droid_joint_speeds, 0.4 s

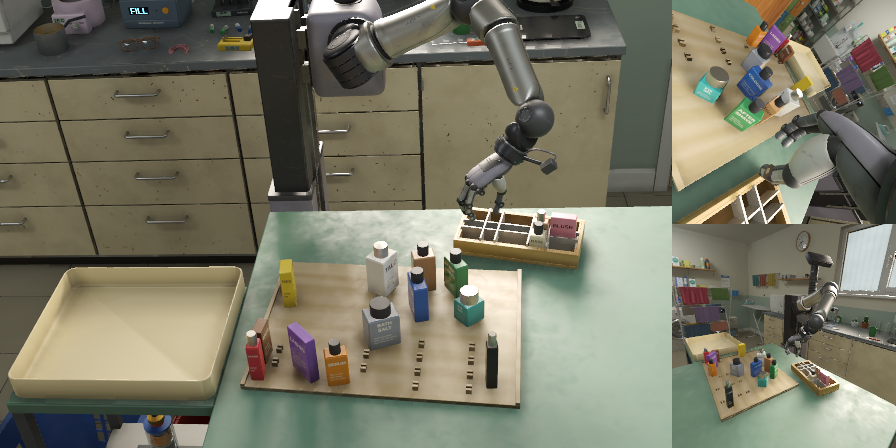R joints 120 1 -55 91 14 -67 111, 335 -465 142, -1 0 -100, -96 -29 1, 36, tips 13 15 105, 20 64 105, 5 64 106, -8 34 55. Torso joints 816. Base. Camera 268 -1876 1102, -13 81 -57, 99 10 -8

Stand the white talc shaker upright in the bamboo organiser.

[0.39, 0.18, -0.29, 0.80, -0.30, 1.06, -0.75, 0.56, 0.000, 0.000, 0.000, 0.000, 0.000, 0.000, 0.000, 0.000, 0.000, 0.000, 0.000, 0.000, 0.000, 0.000, 0.000, 0.000]
